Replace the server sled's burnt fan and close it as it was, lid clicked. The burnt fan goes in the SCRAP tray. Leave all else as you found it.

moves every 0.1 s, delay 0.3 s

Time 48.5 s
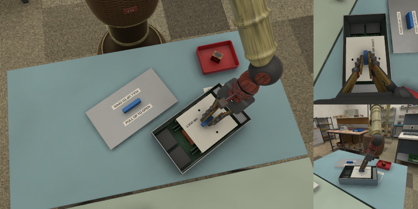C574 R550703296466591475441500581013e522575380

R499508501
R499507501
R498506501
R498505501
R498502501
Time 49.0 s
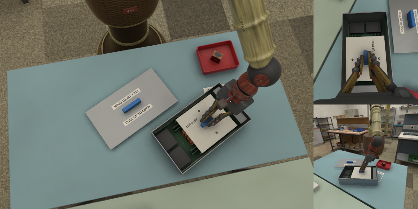C574 R550706296466591475441500581013e522577380

R498501502
Re501515500
Re501515500
Re500514499
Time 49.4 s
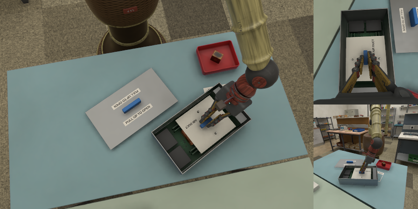C574 R550708296466591475441500581013e522579379

hold
hold
R499498501
hold
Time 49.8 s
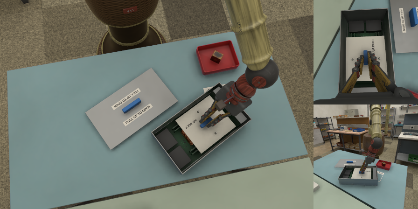C574 R550708296466591475441500580013e522580380

hold
hold
R499498501500500500514
hold
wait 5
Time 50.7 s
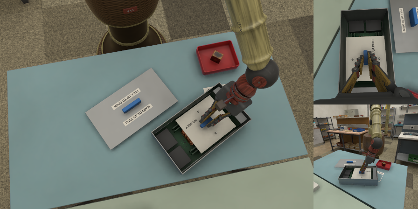C574 R550708296466591475441500581016e522580380

hold
R498489501500500500514
R496479502
R487468504499501500500
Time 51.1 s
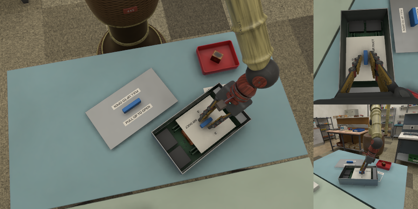C574 R550708296466591475441500581027e522580380

R474466508499501501500
R461476510
R450490513499500502500
R446499515
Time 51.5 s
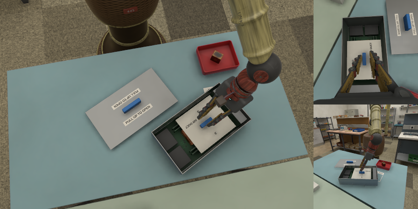C574 R547699297466591475441500581028e520574382

R447499514499500502500
R447498514499500503500
R446498515499500503500
R446498515499501502500
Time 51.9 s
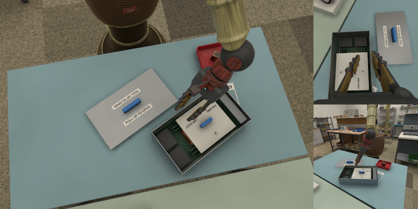C574 R527696302465590473441501581041e510562386

R446499515499501502500
R447499515499500503500
R448502515499500503500
R456513512
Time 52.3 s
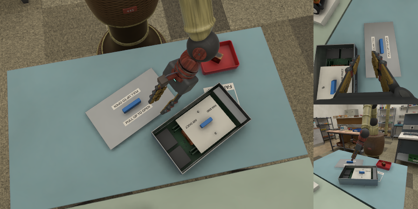C574 R504695308462588472441501581041e499555390

R466524509499500501500
R481526505
R493520502499500501500
R499510501
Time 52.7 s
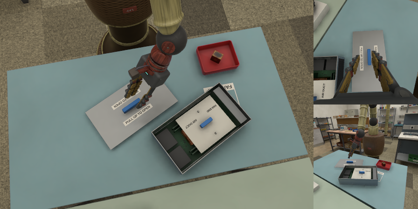C574 R484699314460587470441500581041e490553392

hold
hold
hold
hold
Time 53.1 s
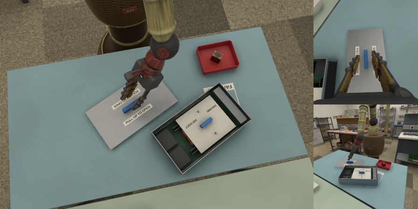C574 R481707315459586470441500581041e489559389

hold
hold
hold
R499505501500501500488
R499512501
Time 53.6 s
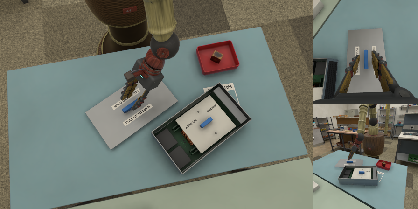C574 R481707315459586470441500581041e489559390

R499518501
R499518500
R499516501
R499511501
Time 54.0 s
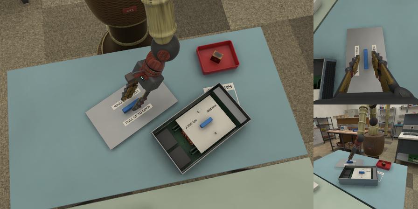C574 R481711315458586470442500581040e490561388

hold
R499501501
hold
R499499501500500500471
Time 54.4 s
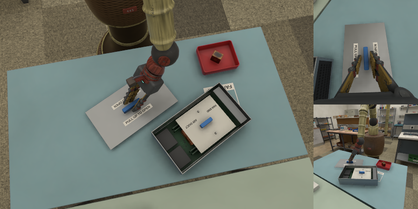C574 R481717315458586470442500581029e491566386

hold
hold
hold
hold
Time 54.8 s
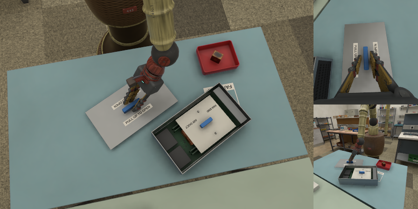C574 R481717315458586470442500581029e491567385

hold
hold
hold
hold
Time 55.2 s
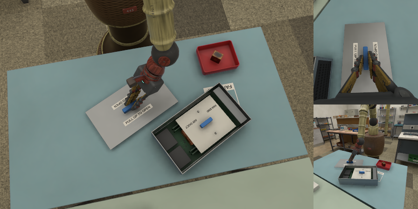C574 R481717315458586470441500581016e491567385

hold
R499487501
R499474501
R499458500
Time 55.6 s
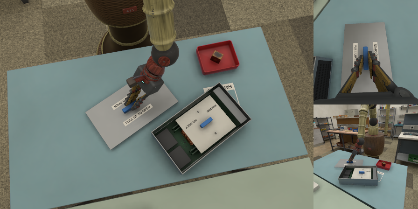C574 R481717315458586470441500581016e491567385

R502449500
R514450495e502475512
R528459490e510486508
R542476485
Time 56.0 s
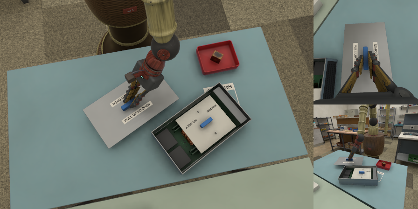C574 R481706315459586470441500581016e489560389

R550490483
R552498483
R552497483
R551496484
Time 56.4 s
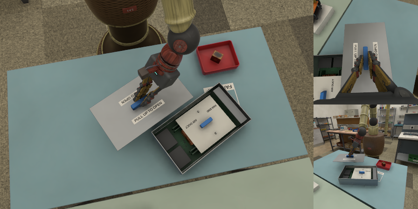C574 R495692310458586471442500581016e493552393

R551496484499499499500
R551497483
R551497483
R548498483
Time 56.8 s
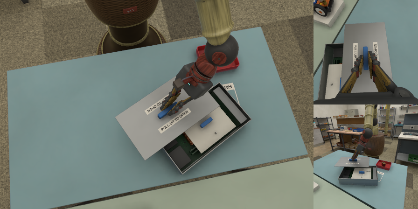C574 R518692302458586471442499581016e505558388

R543499486
R529504491
R514508496
R503506499
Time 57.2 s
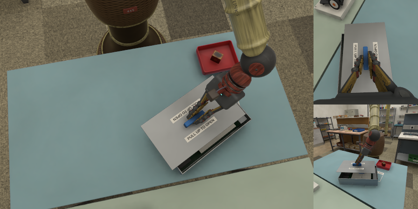C574 R539693295458586471442499581016e516568384

hold
hold
hold
hold
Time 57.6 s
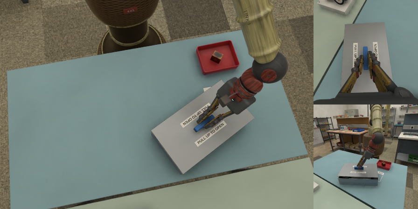C574 R546696293459586470441500581016e521574382

hold
hold
hold
hold
hold
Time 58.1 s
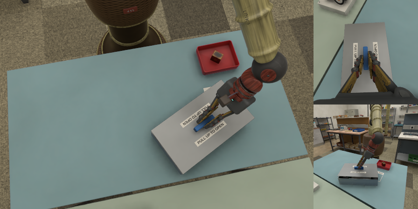C574 R546696293459586470441500581016e521574382

hold
R498496501
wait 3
R500502501
R500507501500499500500
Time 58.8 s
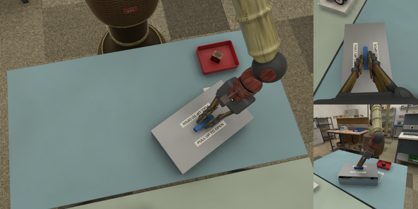C574 R545696293459586470441500581016e521574382

R499509501
R499507500
R498506501500500500500
R497507503
R497509503
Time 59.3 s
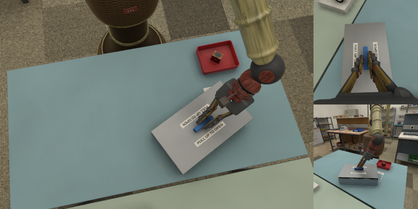C574 R545699293459586470441500580016e522576381

R495515504
R494520505
R493524506
R493523507
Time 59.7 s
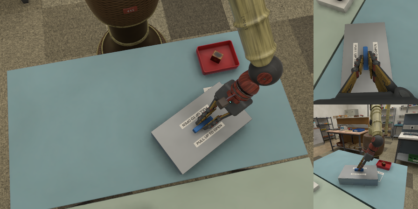C574 R545701293459586469440500580016e522578381

R493521506
R494513505
R496504503
R497497502
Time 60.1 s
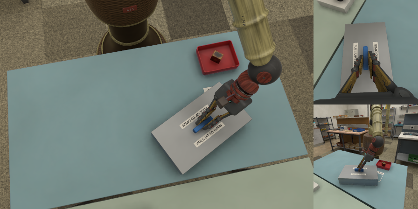C574 R546702293459585468440501580016e523579380

R498492501
R499490501
hold
hold
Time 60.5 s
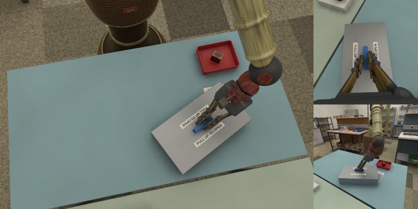C574 R546702293458585469440500580016e522578381

R499492501
R499495501499500500513
hold
hold
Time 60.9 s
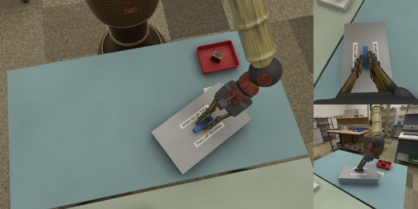C574 R545702293459586470441499580016e522577381

hold
hold
hold
R498501501500500500516
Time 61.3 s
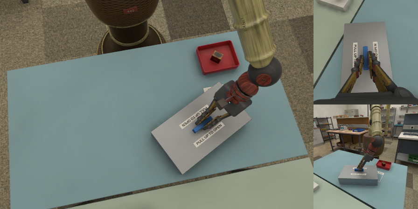C574 R545701293459586470441500581017e522577381

R499490501
R499476502
R502461504500500500500
R505453507501500500530
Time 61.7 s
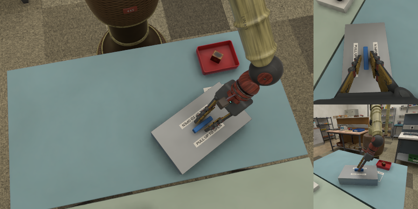C574 R546701293459586470441500580032e522577381

R512452511
R516457514
R514468512
R510479509
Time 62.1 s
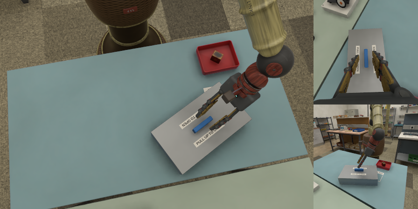C574 R547687294459586470440500580048e520568384

R503489504
hold
hold
hold
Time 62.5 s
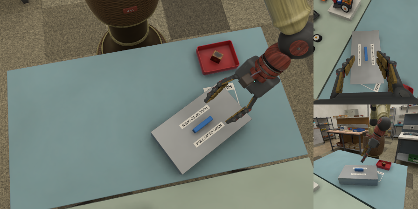C574 R553674299459586470440499580075e521561389

hold
hold
hold
hold
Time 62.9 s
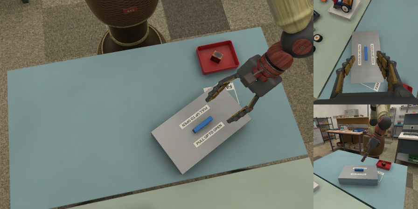C574 R553673298459586470441499580075e521561389

hold
hold
R499498501
hold
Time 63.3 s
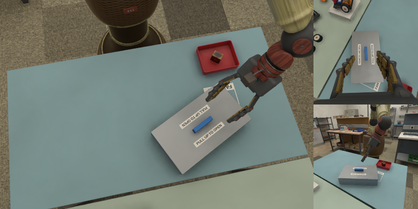C574 R554673299459586470441499580075e521561389

hold
hold
hold
hold
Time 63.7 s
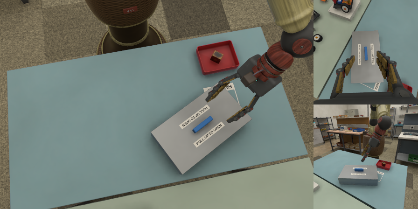C574 R554673299459586470441499580075e521561389

done
